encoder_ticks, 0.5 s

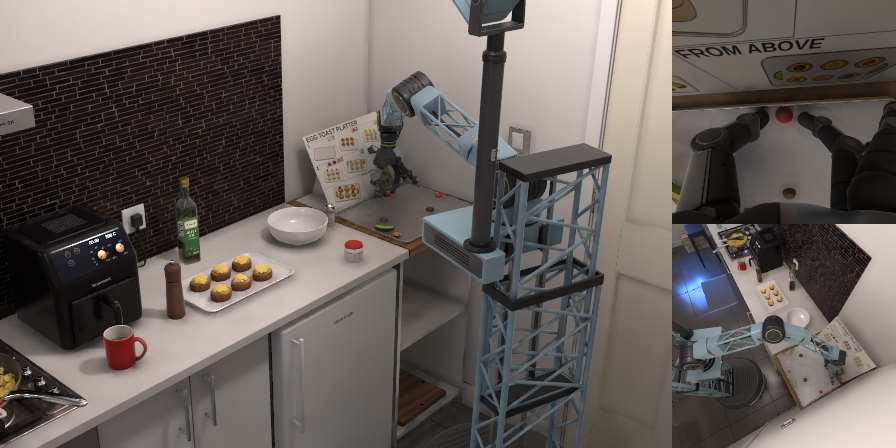R joints -6 70 -29 60 33 57 53, 924 -115 29, 1 0 -100, 22 -98 0, 38, tips 0 -32 176, 30 125 157, 0 29 178, -30 125 157. Torso joints 654. Camera -1778 1578 1354, 80 -43 -42, -48 -88 0
1977,2848,1715,2733,2428,2691,2651,38,0,-32,176,30,125,157,0,29,178,-30,125,157,654

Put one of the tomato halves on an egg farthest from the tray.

1978,2849,1716,2733,2428,2689,2652,37,0,-30,176,30,124,156,0,28,178,-30,125,156,654
